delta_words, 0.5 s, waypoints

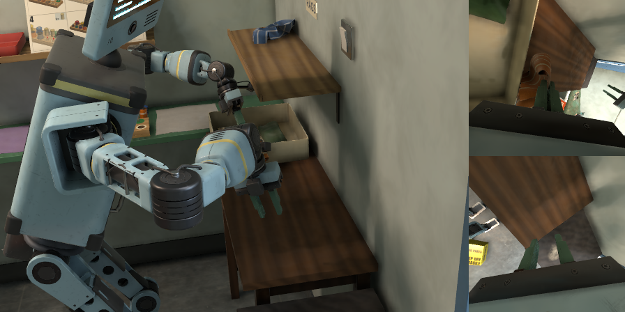R 25 823 1321, 27 96 3, 94 -26 -20, 33. L -34 845 1858, 30 76 -58, 15 -64 -75, 3. Base. Camera 994, -3 45 89, 100 8 0

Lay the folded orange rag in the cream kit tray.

R right 0 L left 17 down 65 away 133 tipnear 3 close 2 B500500500
